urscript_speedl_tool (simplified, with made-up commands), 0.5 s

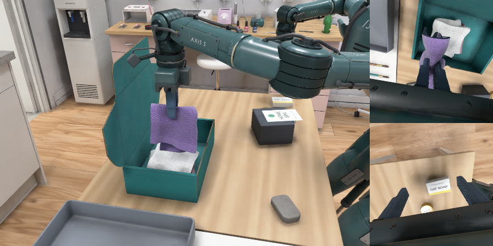R 366 482 1255, -1 100 0, 99 1 -12, 97. L -41 380 721, -1 100 -2, 22 2 98, 10. Base. Camera 1411, -2 50 87, 100 3 0

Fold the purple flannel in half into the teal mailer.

right: speedl(in_tool([0.000, 0.000, 0.000, 0.00, 0.00, 0.00]), a=5)
right: rq_move(31)
left: speedl(in_tool([0.046, -0.033, 0.045, 0.12, 0.00, -0.01]), a=5)
left: rq_move(241)
set_base([0.000, 0.000, 0.000])
